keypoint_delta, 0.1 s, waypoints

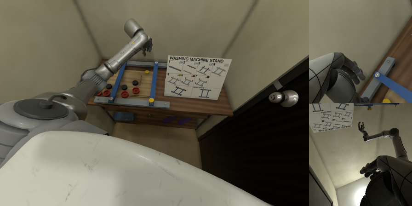R 281 530 -152, 49 -82 28, -60 -9 80, 104, tips 9 -10 133, 25 112 135, 7 113 135, -11 113 131. L -55 473 722, -5 99 11, -45 8 -89, 38, tips 14 -24 134, 26 -78 136, 7 -78 135, -10 -43 71. Base. Camera 722, 0 85 53, 100 0 0

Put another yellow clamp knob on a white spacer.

R500500500501500500501500500t500500500i500500500m500500500r500500500 L481516503510499477505504489t501499500m498500500r500500500 B499500500
